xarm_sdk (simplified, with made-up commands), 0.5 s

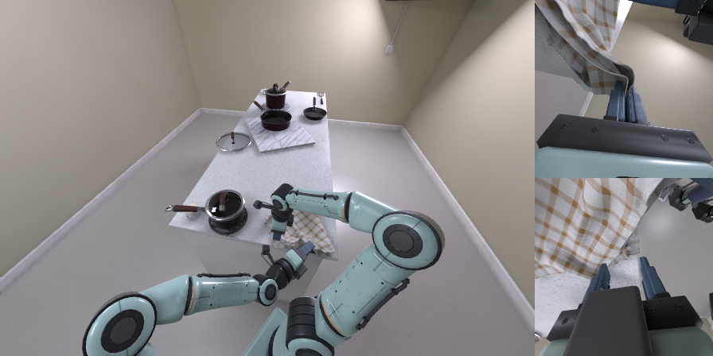R 221 -359 986, 8 -2 -100, -51 86 -6, 50. L 89 -372 1012, -10 -96 -26, -12 -24 96, 7. Camera 10 -61 1623, 48 -54 -69, -75 -67 0
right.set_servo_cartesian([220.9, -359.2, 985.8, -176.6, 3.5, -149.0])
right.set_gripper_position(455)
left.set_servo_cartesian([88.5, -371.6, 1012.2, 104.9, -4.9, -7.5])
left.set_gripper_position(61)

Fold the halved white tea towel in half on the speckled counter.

right.set_servo_cartesian([254.1, -378.4, 995.6, -177.8, 1.5, -128.0])
left.set_servo_cartesian([88.8, -371.6, 1012.2, 104.9, -4.9, -7.5])
left.set_gripper_position(50)
